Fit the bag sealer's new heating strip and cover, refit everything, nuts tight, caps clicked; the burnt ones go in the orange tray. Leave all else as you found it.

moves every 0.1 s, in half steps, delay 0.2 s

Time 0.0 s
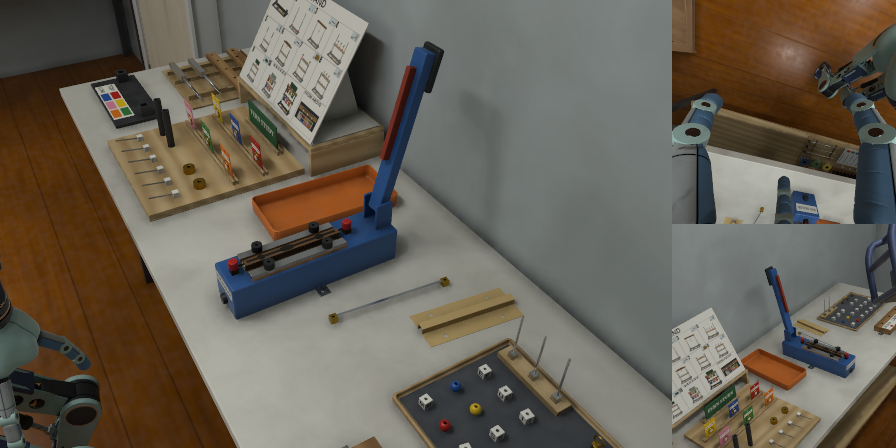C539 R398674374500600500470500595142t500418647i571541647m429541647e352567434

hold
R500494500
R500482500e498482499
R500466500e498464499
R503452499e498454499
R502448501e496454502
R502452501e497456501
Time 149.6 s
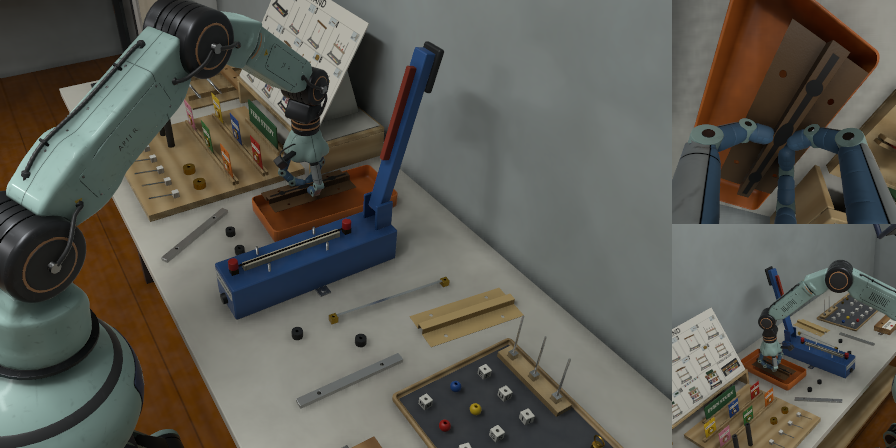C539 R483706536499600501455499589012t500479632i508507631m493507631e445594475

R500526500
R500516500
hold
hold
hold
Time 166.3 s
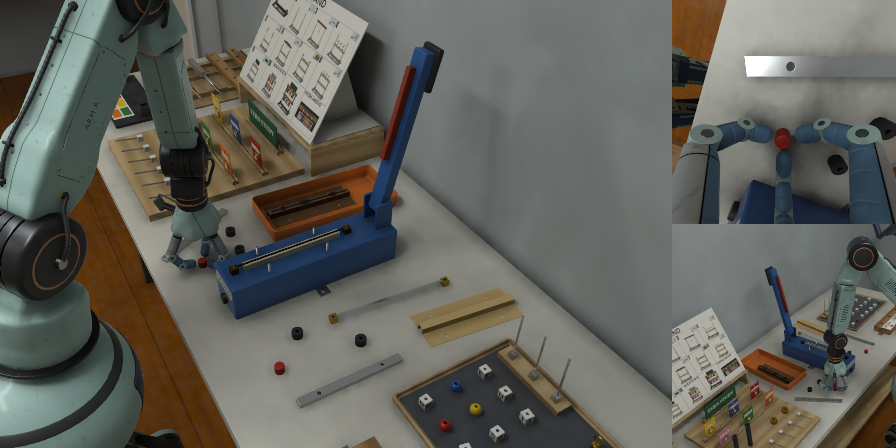C539 R432711485500600500587500550028t500478633i519511632m481511633e427565459

R520402475
R537404457499502502500
R555434434
R570468419
R572496416
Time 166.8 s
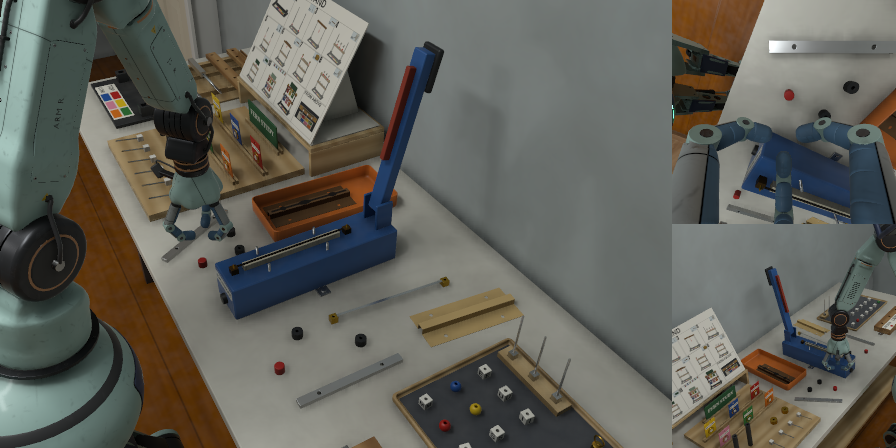C539 R440688476500600501587500549029t500477633i520511632m481511633e420551436

R565514423
R544528450
R521536476
R507538493
R502534497t500505500i496498500m504498500
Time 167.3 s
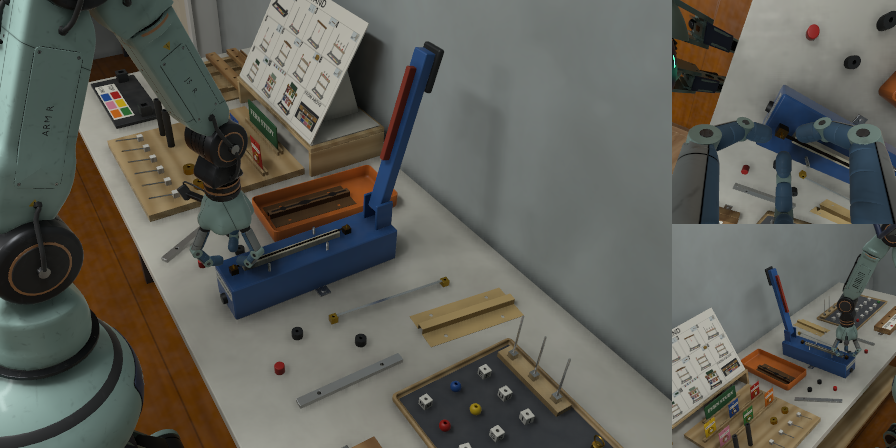C539 R453692460500600500587500549030t500477633i520511632m481511633e426551432

R501520498
Rt500505500i496498500m504498500
Rt500504500i496498500m504498500
Rt500503500i496498500m504498500
Rt500503500i496498500m504498500
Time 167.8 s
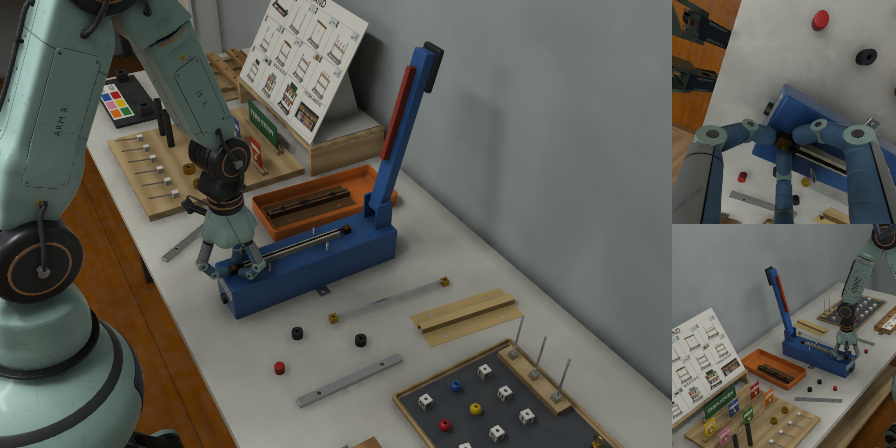C539 R453696460500600500587500549019t500483633i516509632m485509633e429554435

Rt500504500i496498500m504497500
Rt500500499i499499499m501499499
Rt500503497i494497495m506497495
Rt500506495i490494492m511494492
Rt500509494i487493490m513493490
hold
Ri488494492
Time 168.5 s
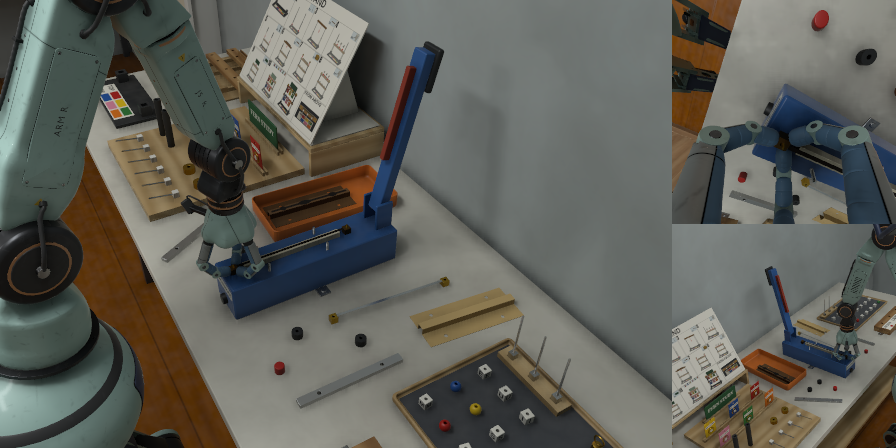C539 R453696460500600500587500549012t500485631i513507632m488506632e429554435

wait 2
R500498500502498497500
R500496500506498492500
R498496499505500489500
R498494499505500489500
R502492501507500490500
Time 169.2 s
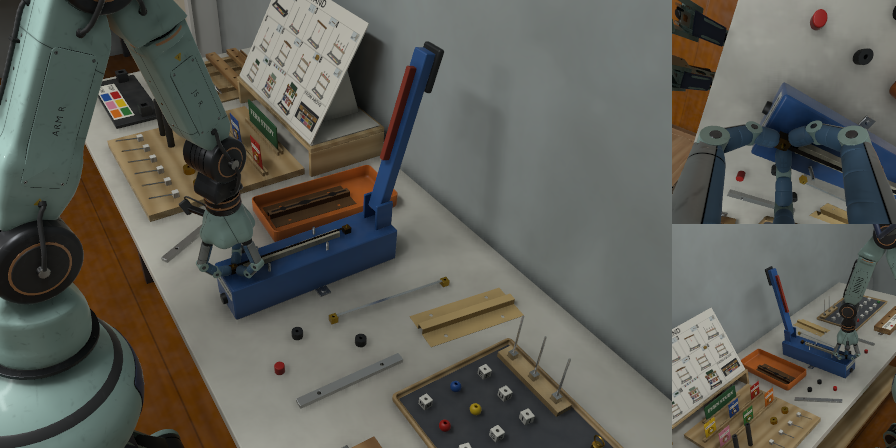C539 R453696460505600502587495550012t500486631i513507632m488507632e427553434

R502490501506500492500
R502488501505500493500
R502488501
R502492501
hold
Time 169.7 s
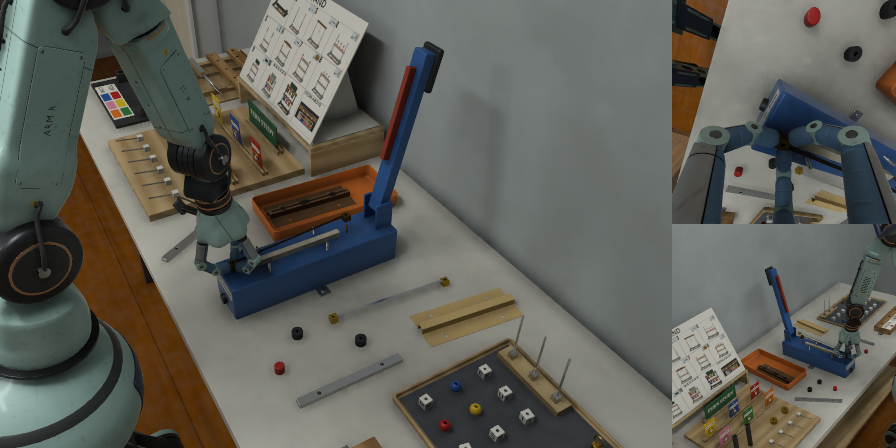C539 R454693460511599507586487549012t500486631i513507632m488506632e424551431

hold
R502494501
R503488499497500501500
R503484499496500502500
R500484500497500505500
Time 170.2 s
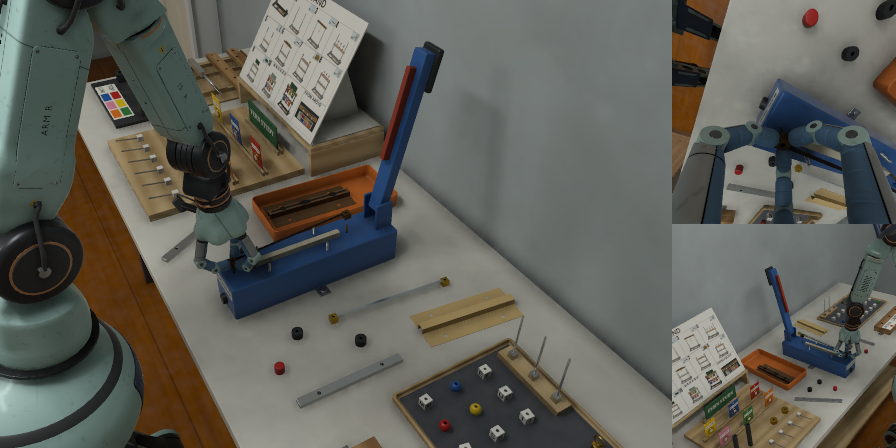C539 R454692460511599506586487549012t500486631i513507632m488506632e423550430

R500486500
R500488500498500503500
hold
hold
R500500500
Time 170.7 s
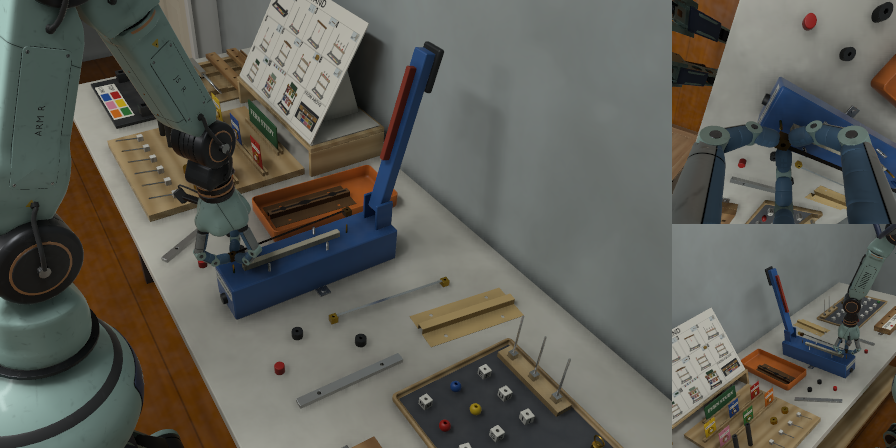C539 R454688460508600504586491550012t500486631i513507632m488506632e421549428

hold
R500496500
R501484506
R504470515
R514464543
R525468573502498501500
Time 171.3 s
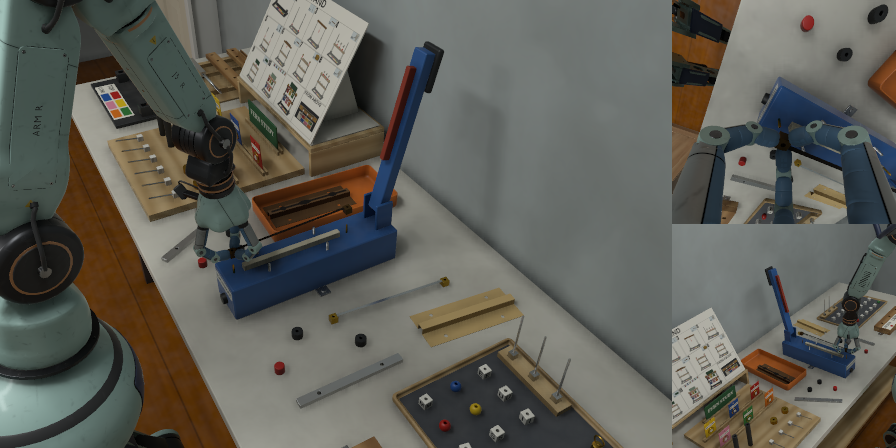C539 R454685461508600504586491550012t500486631i513507632m488506632e418548426

R535478594501494503500
R536488603499490502500
R537494605500488500500
R537498605502486501500
R538506607501486503500t500507496i487493491m513494490
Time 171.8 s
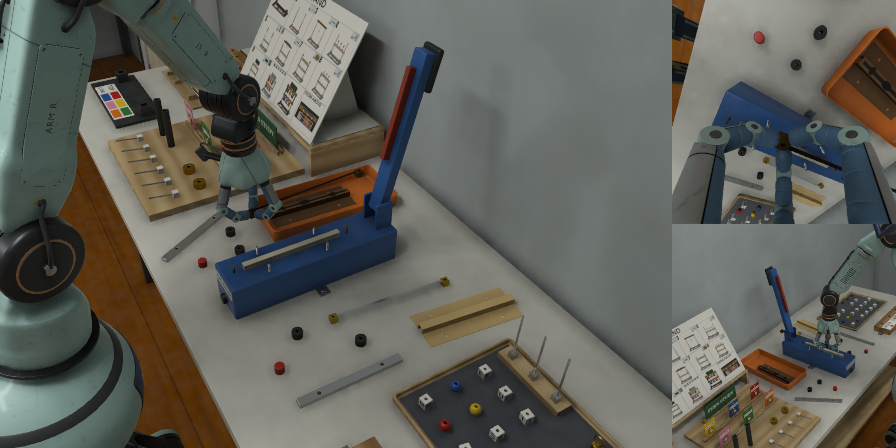C539 R463680485507600503583493555012t500486631i513507632m488507632e424552436

R537518605501486503500
R534538599502486501500
R530554586502486501500
R523572565500488500500
R516580540501492498500
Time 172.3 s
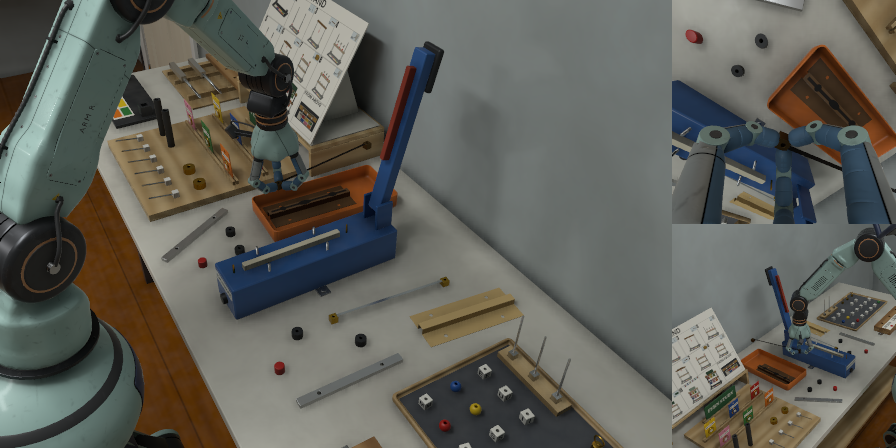C539 R473687512503600503575495566012t500486631i513507632m488507632e435566456

R508570520503494499500
R504546505
R501524498
hold
hold
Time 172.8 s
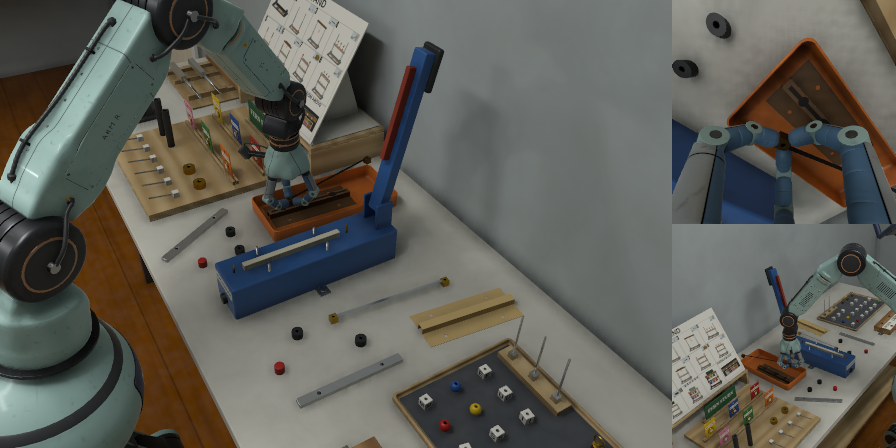C539 R475702518503600504572495569012t500486631i513507632m488507632e441577464

hold
R500516500498500499500
R500532500
R499536502497500501500
R500530500
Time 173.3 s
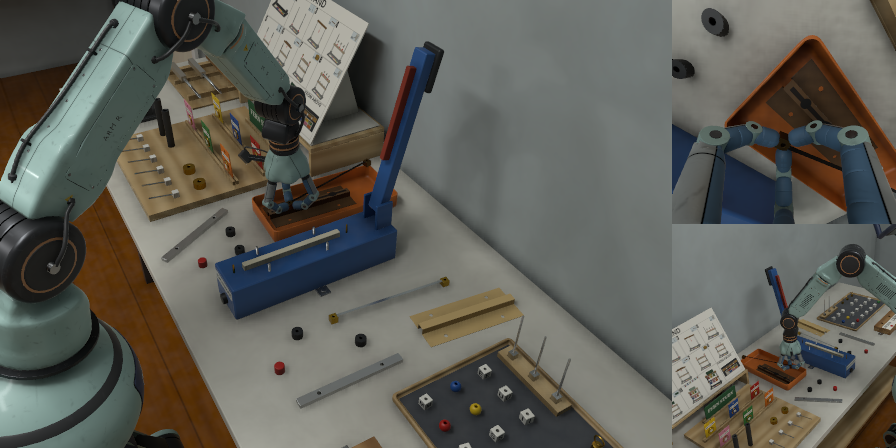C539 R475706518503600503572495569012t500486631i513507632m488507632e441579466

R498520499498500503500
R500508500495500507500
R500504500494500505500
R500506500494500505500
R502504501495500507500
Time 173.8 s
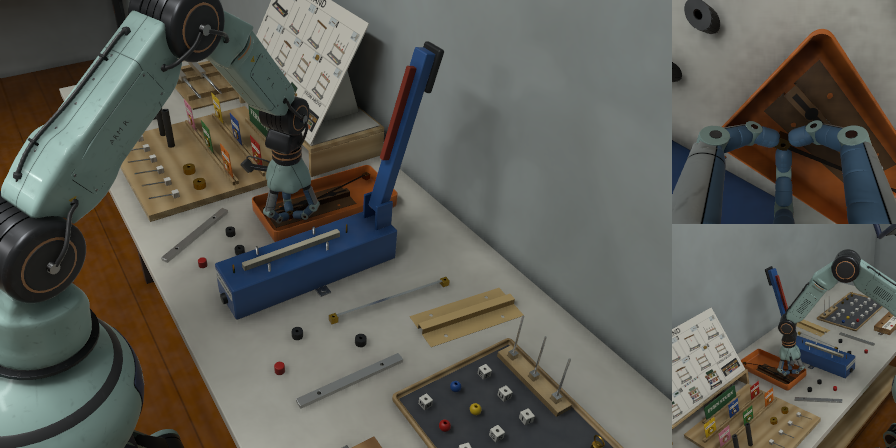C539 R475711518500600499572501569012t500486631i513507632m488507632e443583469

R502506501495500507500
R502506501494500505500
R500506500495500504500t500505497i490495493m510496493
R500502500498500503500t500502499i496498498m504498498
Rt500499500i501500500m499500500
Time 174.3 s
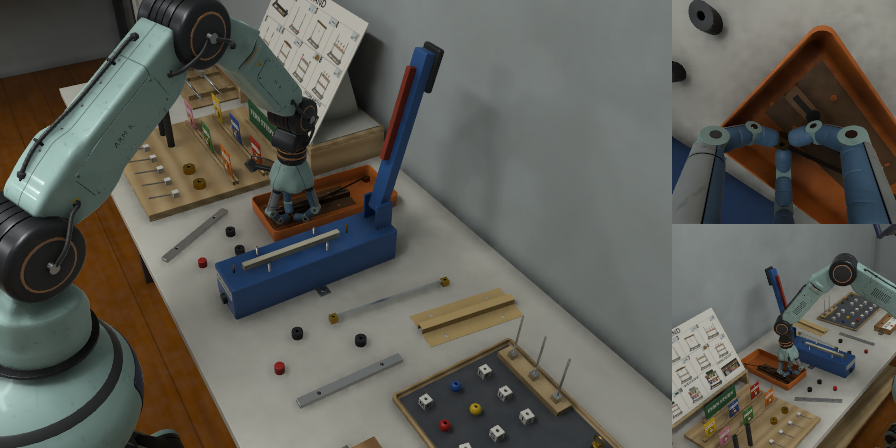C539 R475712518495600494572508569012t500486632i513507632m488506632e445587470

Rt500498500i502501500m498501500
hold
hold
hold
hold
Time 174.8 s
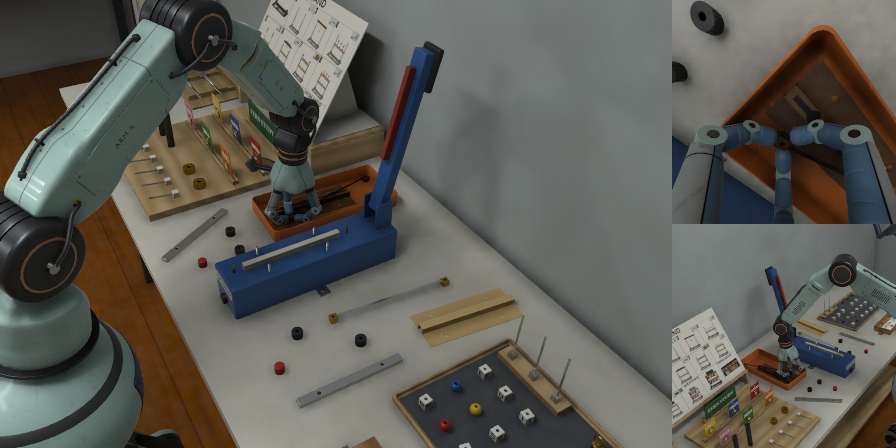C539 R475712518494600494572509569017t500483632i515508632m486507632e445587470

Rt500499500i500501500m499501500
hold
Ri501501501
R500486500m499501501
R500468500t500499501
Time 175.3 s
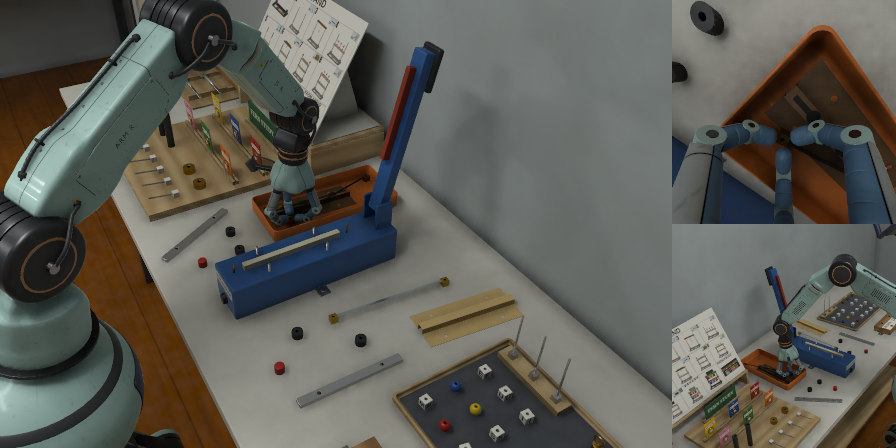C539 R475712518494600494572509569018t500483632i515508632m485508632e445587470

R500452500500498500500
R502442497500492500500t500498500i502501500m498501500
R511430481500482500500
R523420463503472499500t500498500i502501500m498502500
R540426442504464501500
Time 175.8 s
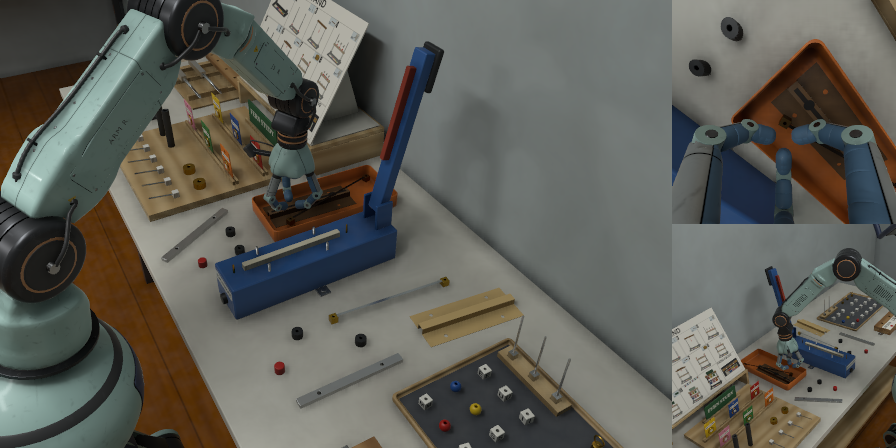C539 R476699516494600494567508573022t500481632i516509633m484509633e442579465

R553446423504458501500t500498500i502501500m498501500
R563468412503452499500m498501500
R565484409503450499500t500498500i502501500m498501500
R565492406503448499500
R563498408503448499500
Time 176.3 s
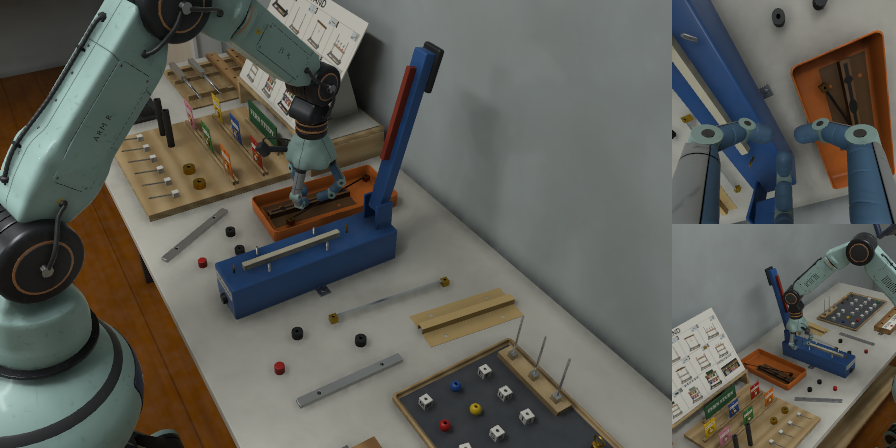C539 R490686496496600497533504594027t500478632i519511633m481511633e444568450

R565502409504448498500
R565506406502448497500
R563516408502450497500
R564528410502452497500
R554548425501458498500
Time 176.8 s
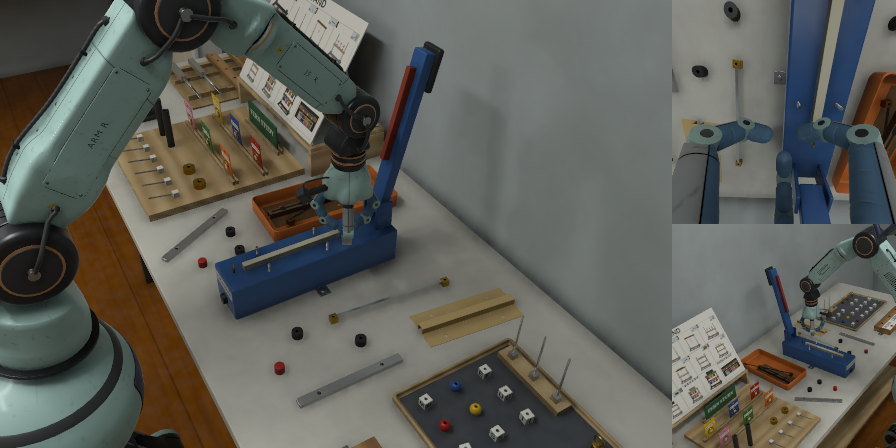C539 R505686473498600499490501600029t500478632i519511633m481511633e448567441

R541564443499466497500
R524562465499476497500
R510548485499486497500
R501528498
R499510502500498500500
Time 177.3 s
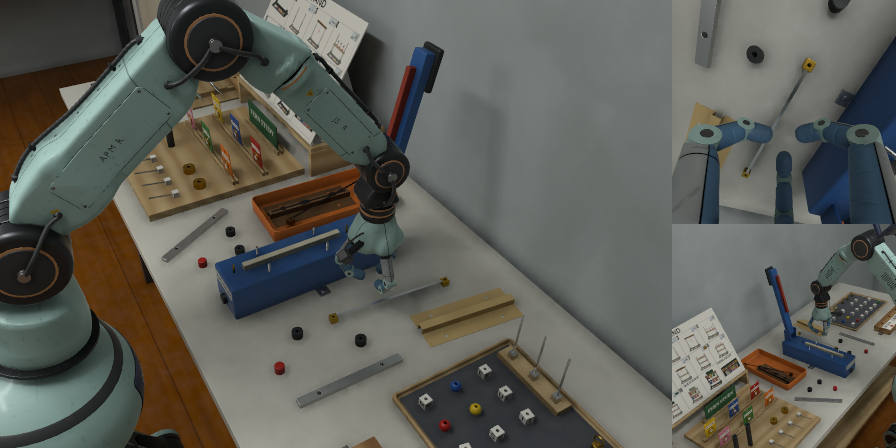C539 R516701457500600500459500591029t500478633i519511633m481511633e460575436

hold
hold
R498514499
R498530499
R499542497
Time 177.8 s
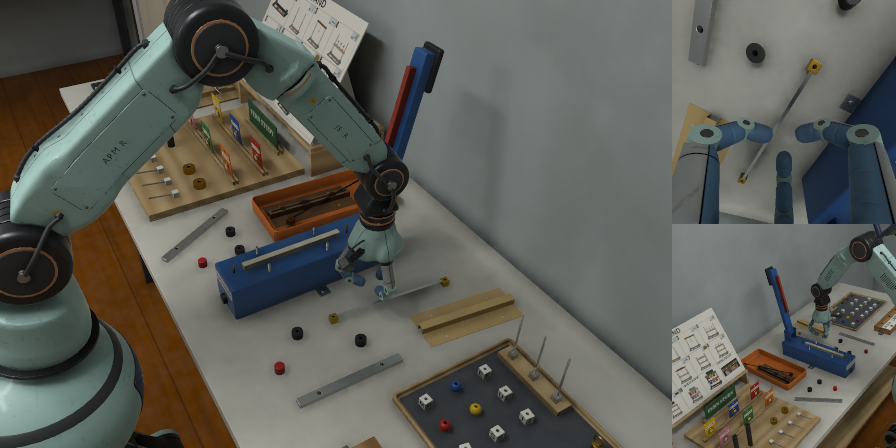C539 R516704457500600500458500591029t500478633i519511633m481511633e461576436

R499542497
R498536499
R500528500
R500516500
hold
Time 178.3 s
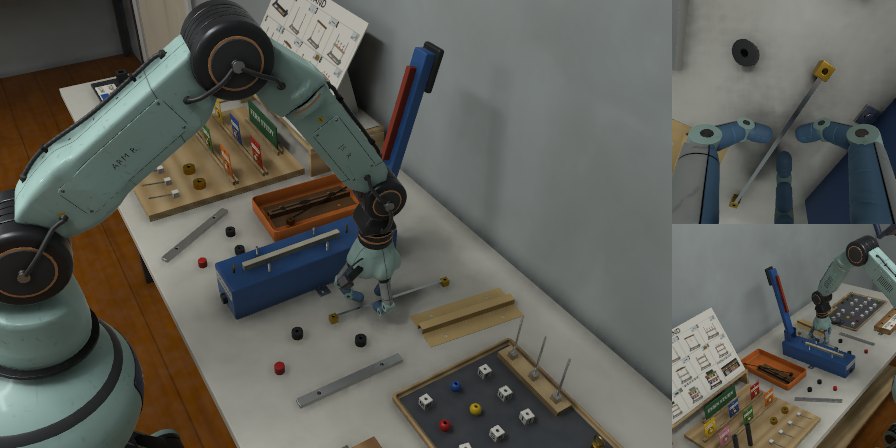C539 R516714456500600500458500591029t500478633i519511633m481511633e466582438

hold
Rt500506500i495498500m505497500
hold
Ri495497500
Rt500504500i495497500m505497500
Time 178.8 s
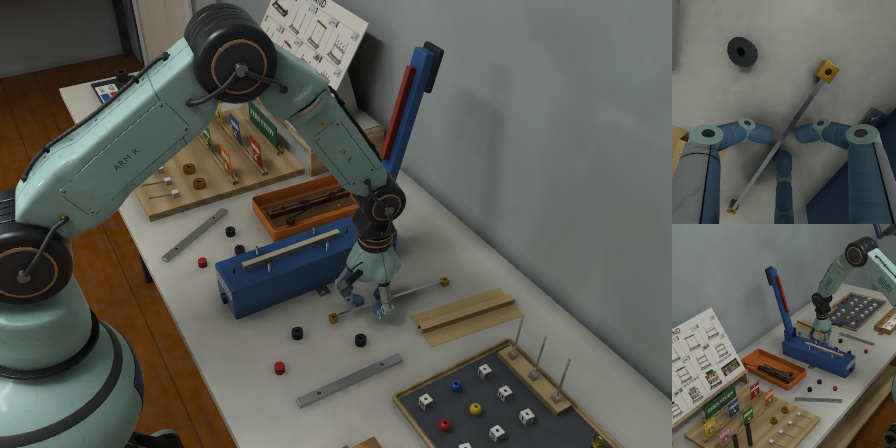C539 R516714456500600500458500591022t500482633i517510633m483510633e466582438

Rt500503500i496497500m505497500
Rt500504500i495497500m505497500
Rt500504500i495497500m505497500
Rt500504500i495497500m505497500
Rt500499500i495497500m505497500
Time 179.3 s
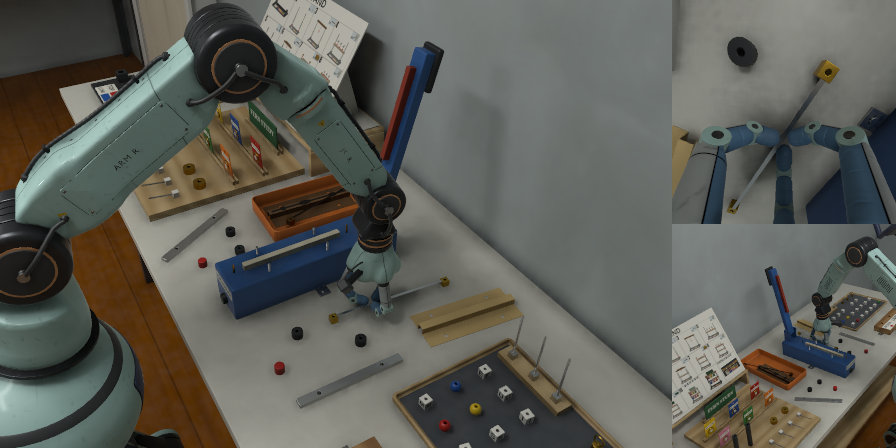C539 R516714456500600500458500591008t500487633i510506633m490506633e466582438

Ri495497499m505497499
Rt500502499i498498498m502498498
Rt500506497i496497495m504497495
hold
hold
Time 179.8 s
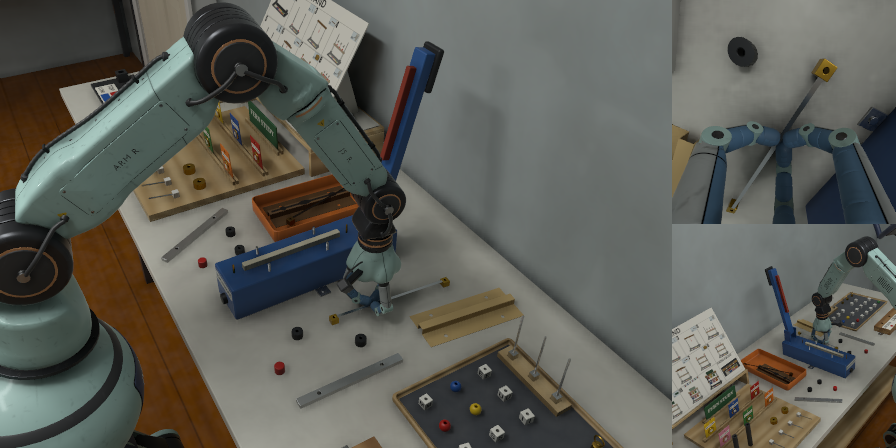C539 R516714456500600500458500591003t500488633i507504633m493504633e466582438

hold
Ri495498497m505498497
hold
Rt500504498i494498496m506497496
Ri494497496m506497496
R500500500t500505498i493497496m507497496
R499488502i493497495m507496495
R499472502
R500448500t500505497i492496495m508496494
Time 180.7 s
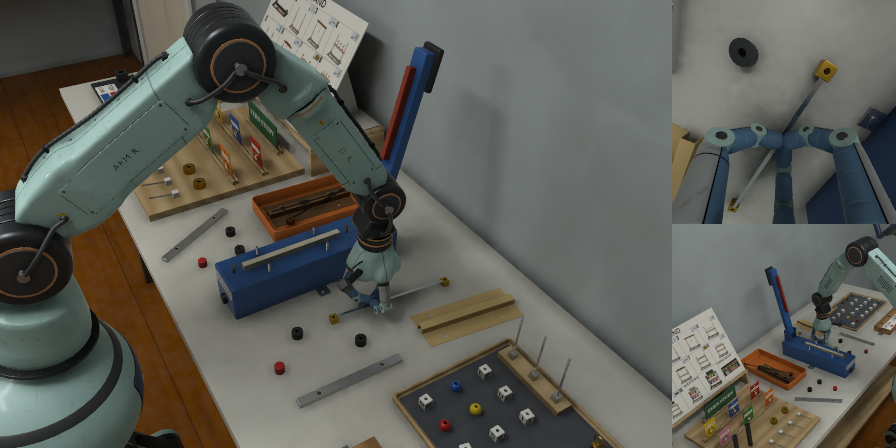C539 R516713456500600500458500591000t500491632i506503632m494503632e465581438

R497430501
R488406504
R473394508500498500500
R451396515500494500500
R430412520500494500500
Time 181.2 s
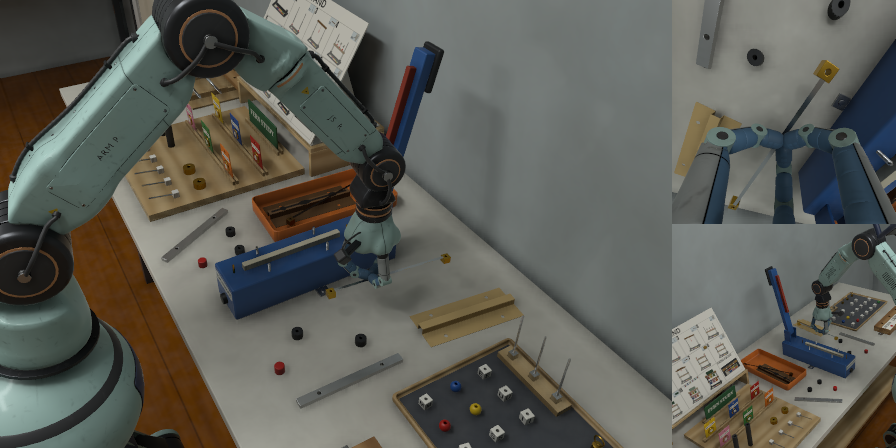C539 R513692457500600500458500591000t500491632i506503632m494503632e454569434

R410440525499494502500
R395468530499494502500
R385490533499494502500
R385506533502496501500
R398524529502496501500
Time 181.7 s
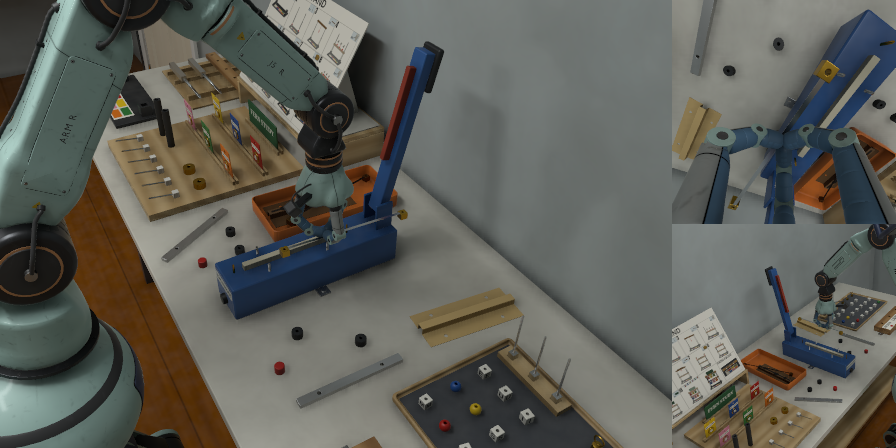C539 R488678465501600499453501588000t500491632i506503632m494503632e434555432

R415536524501496503500
R450540516
R478538507
R497522501500500500500
R500508500
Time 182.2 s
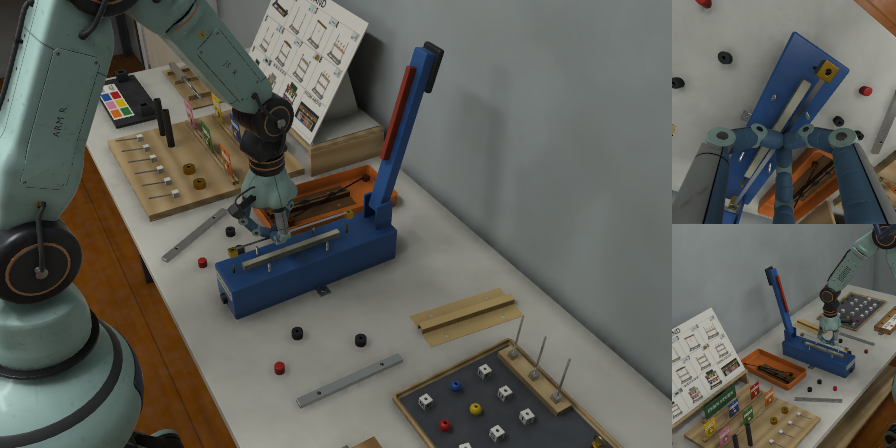C539 R470686470500600500451500587000t500491632i506503632m494503632e430554435

R500500500
hold
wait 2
R500502500
R498506499500498500500
R498510499
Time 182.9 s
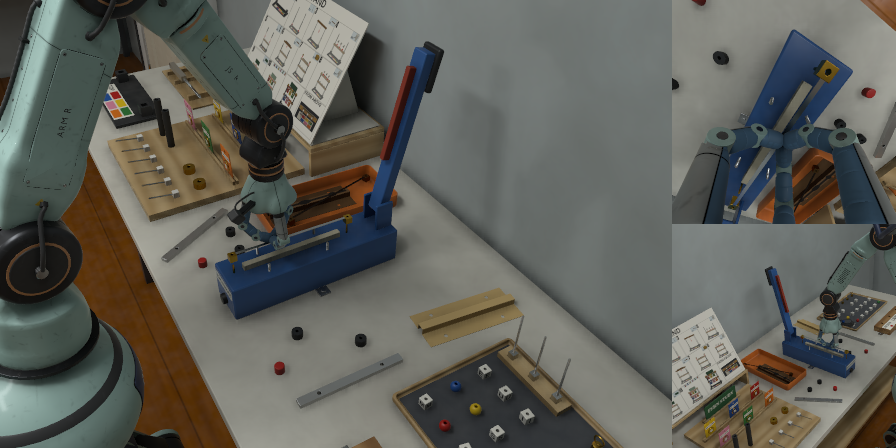C539 R470687470500600500451500587000t500491632i506503632m494503632e431555436

R500510500
R500510500
R500510500
R500510500
R500510500
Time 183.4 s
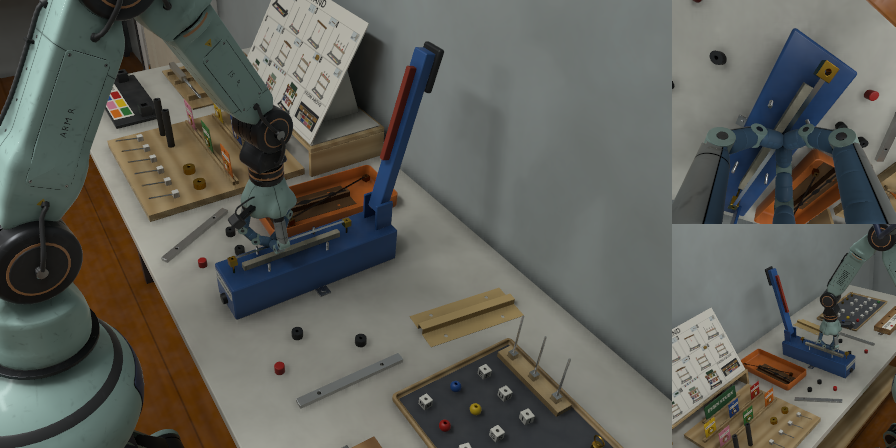C539 R470690470500600500450500587000t500491632i506503632m494503632e433556437

R500510500
R500510500
R502510501
R502510501
R500508500
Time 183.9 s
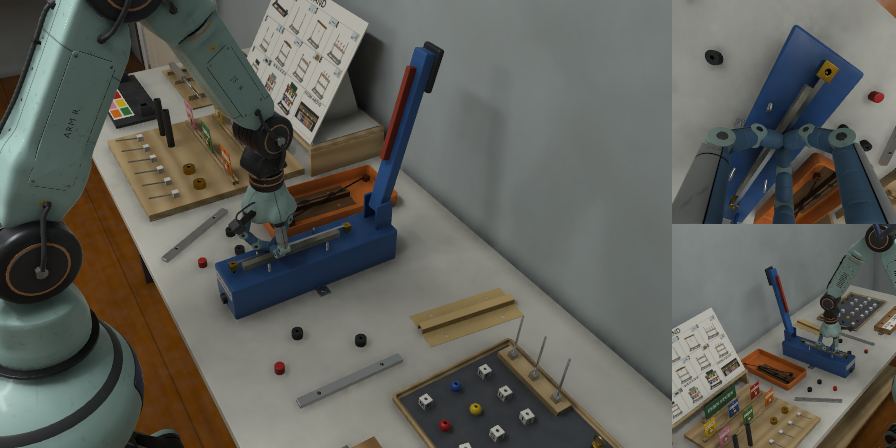C539 R470693470500600500450500587000t500491632i506503632m494503632e434557438

R500508500
R500508500
hold
R500500500
hold
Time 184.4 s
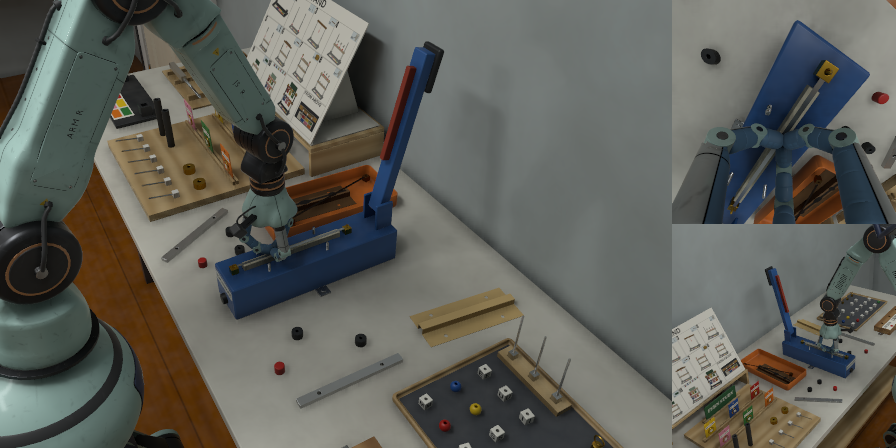C539 R470695470500600500450500587000t500491632i506503632m494503632e435558439

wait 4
Rt500504497i494497495m507496495
Rt500499499i500500498m500500498
Rt500493501i507504500m493504500
Rt500490502i510506501m489506501
Rt500491501
Rt500494501i506504501
